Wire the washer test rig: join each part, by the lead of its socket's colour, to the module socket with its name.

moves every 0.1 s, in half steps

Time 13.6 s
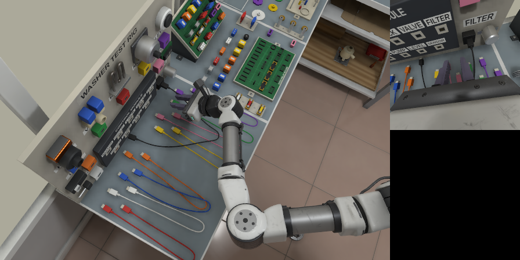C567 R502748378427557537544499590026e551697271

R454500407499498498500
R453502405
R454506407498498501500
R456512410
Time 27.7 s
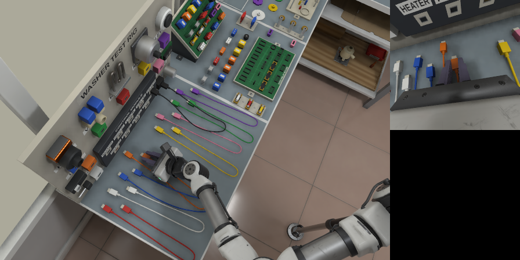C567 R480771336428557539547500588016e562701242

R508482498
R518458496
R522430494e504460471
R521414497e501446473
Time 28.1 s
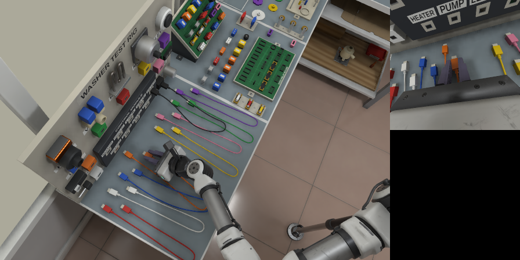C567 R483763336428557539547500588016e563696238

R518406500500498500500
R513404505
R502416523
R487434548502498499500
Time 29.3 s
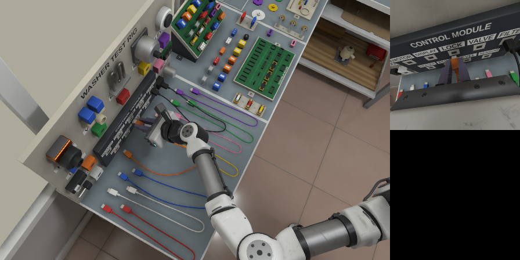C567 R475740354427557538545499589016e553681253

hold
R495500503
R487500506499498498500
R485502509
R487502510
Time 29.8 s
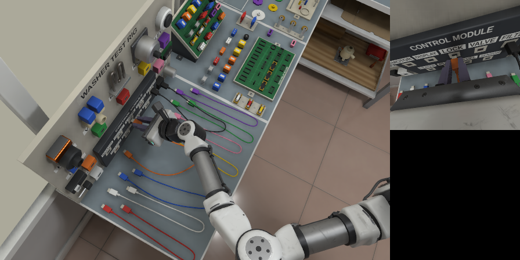C567 R473740355427557537544499590016e552681255

R485500507
R487500506
R484500508
R480500509
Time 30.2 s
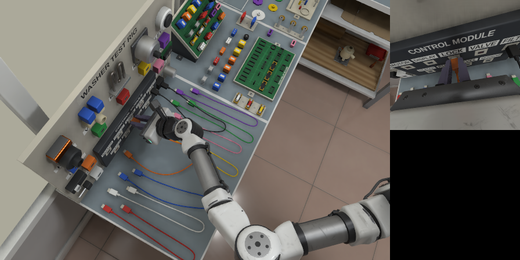C567 R472740356427558537544499590016e551680257

R482500508
hold
hold
R494500501
R501500497
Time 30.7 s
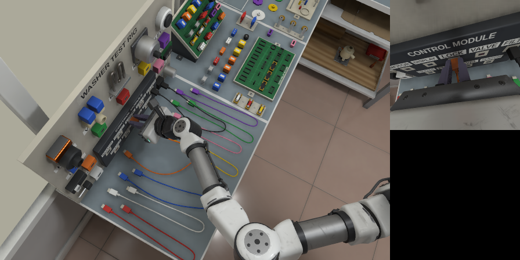C567 R471740357427558537544499590016e551680258

hold
hold
R502500499
R504500498
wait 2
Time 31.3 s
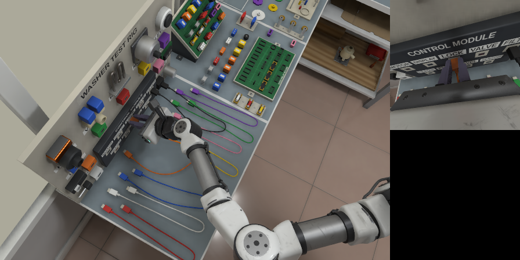C567 R471740357427557537545499590016e551681257

R500500500
hold
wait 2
R500500500500500500510
hold
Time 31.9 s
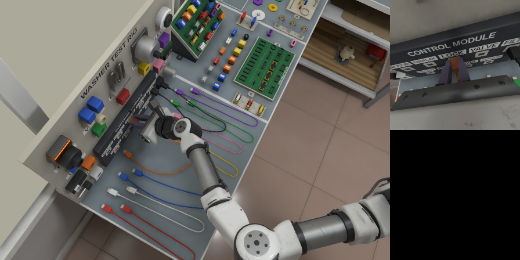C567 R471740357427557537544499590016e551681257

hold
hold
hold
hold
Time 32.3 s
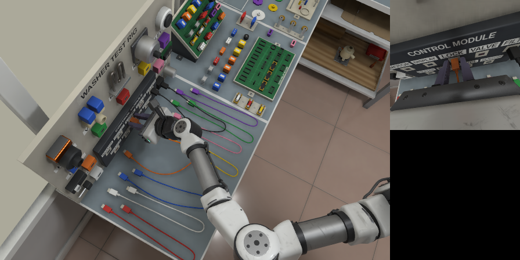C567 R471740357427557537544499590026e551681257

R513496494
R539486480
R563476464
R576470449
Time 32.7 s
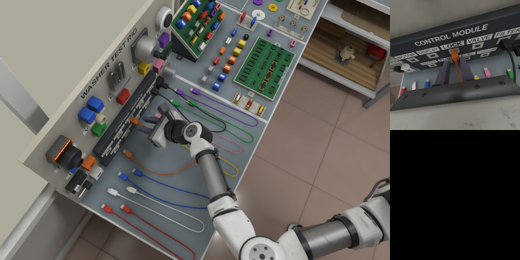C567 R480737352427557537544499590026e553679251

R573476435499498498500
R557490418499494498500
R537502414499494498500
R521506426500494500500
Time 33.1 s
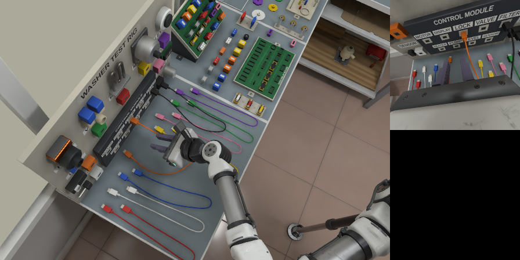C567 R491735335426558534541499591026e561677235

R512504450500496500500
R507502477
hold
hold
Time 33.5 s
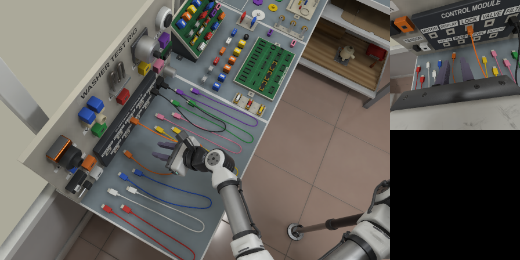C567 R492736331425558533540499592026e565676230

R478520506498506501500
R455540512498512501500
R440560517500518500500
R436566519500518500500
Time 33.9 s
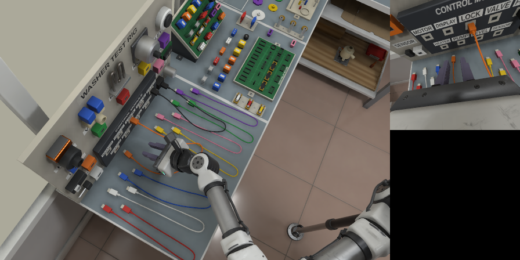C567 R482744334429558540548500588026e562679234

R439574515500512500500
R442578514
R448582511
R451578509
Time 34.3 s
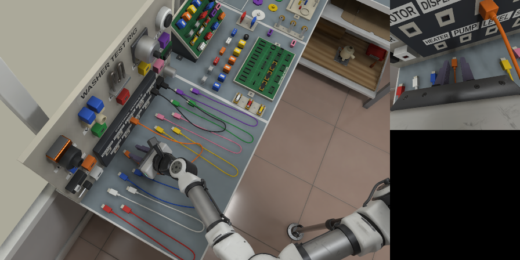C567 R470760336430558542551500586026e558688243

R461564507
R473548504
R484536503
R492528502
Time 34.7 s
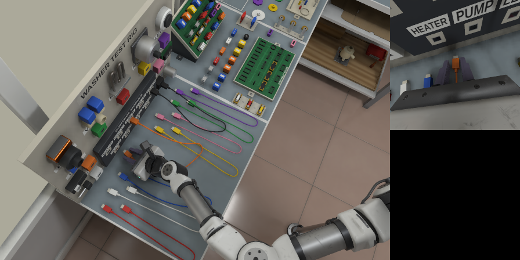C567 R465770337430558542551500586026e557696250

R496516502
hold
hold
R500500500500500500474
hold
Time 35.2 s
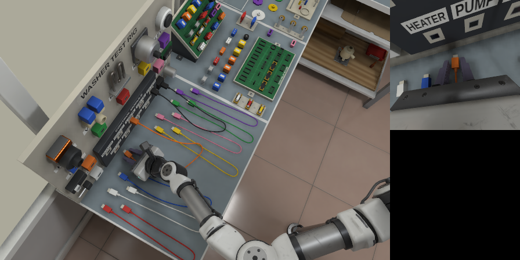C567 R465771337430557542551500586026e557697250

hold
hold
hold
hold
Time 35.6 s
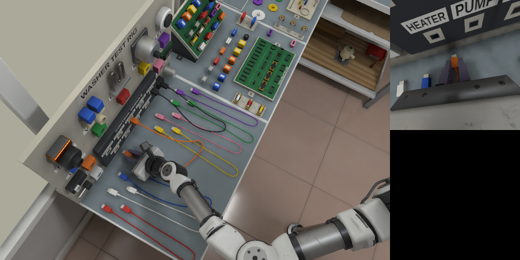C567 R465771337430557542551500586016e557697250

R502496499
R512470497
R522440494
R526414494e505446463
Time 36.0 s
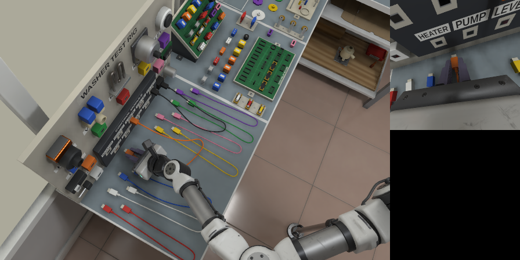C567 R468763337430557542551500586016e557693247

R526402494500498500500e506436462
R524396495500496500500e504422470
R521394497e504418476
R519394493500496500500e505416478
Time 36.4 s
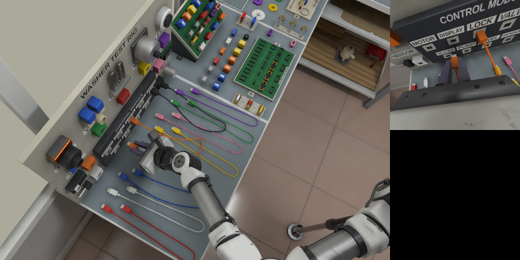C567 R473741336429557541550500587016e558678240

R516398488
R499418465500496500500
R480440439500496500500
R462470418
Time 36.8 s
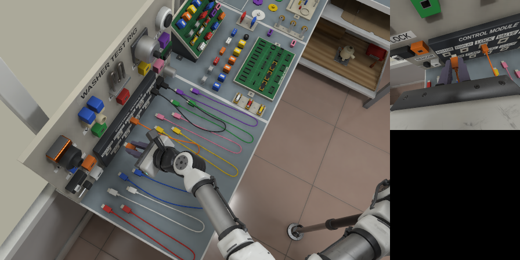C567 R472726327428557539547500588016e562663235

R448492412500498500500
R436508415500496500500
R433514427
R439512458
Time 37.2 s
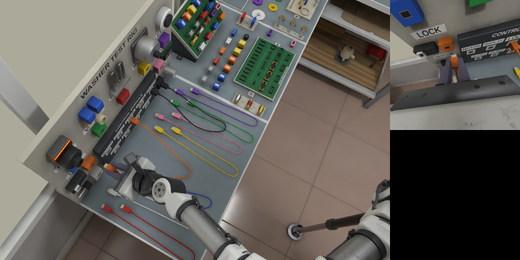C567 R459727311427557537545500589016e564658234

R450506488500498500500
R472502502
R490502502
hold
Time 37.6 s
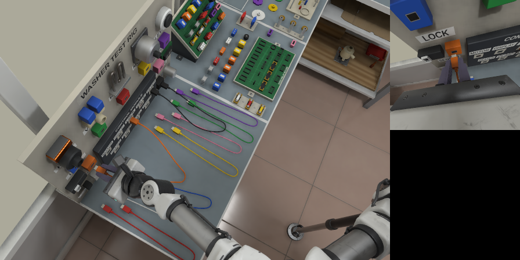C567 R454728311427557537545499589016e561657238

hold
R494500505
R487500510501500502500
R485500511
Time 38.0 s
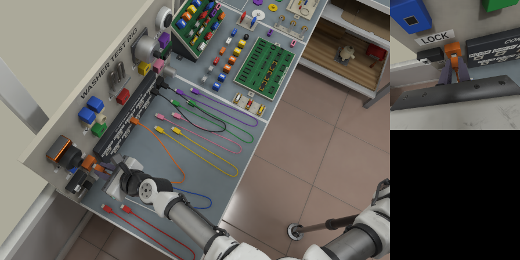C567 R452728312427557537545499589016e560657240

R487500506
R487498506
R485498507
R482498508
